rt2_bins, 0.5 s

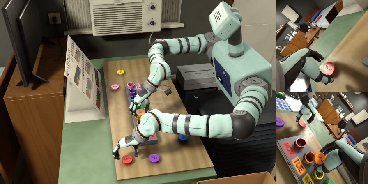R 571 134 94, -1 -1 -100, 97 24 -1, 37, tips 13 15 105, 18 64 105, 3 64 105. L 659 326 47, 0 0 -100, -100 9 0, 58, tips 13 -4 105, 18 -75 106, 4 -75 105. Base. Camera 734 1069 871, -13 -81 -57, -99 17 -1

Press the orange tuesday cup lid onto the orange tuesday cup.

0 129 143 116 129 128 131 184 128 128 128 128 128 128 128 128 128 128 128 128 128 128 128 70 128 128 128 128 128 128 128 128 128 128 128 128
